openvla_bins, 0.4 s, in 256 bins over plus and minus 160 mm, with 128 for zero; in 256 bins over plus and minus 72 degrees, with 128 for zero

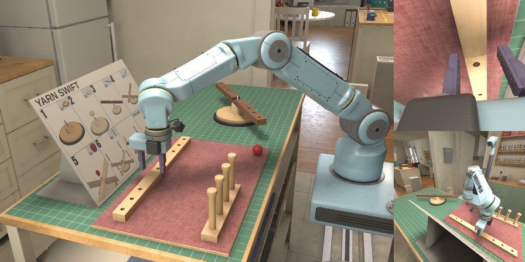R -95 97 1034, 2 92 40, -94 -11 31, 47. Base. Camera 551, -2 -92 -40

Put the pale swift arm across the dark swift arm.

126 143 135 128 128 128 166 128 128 128
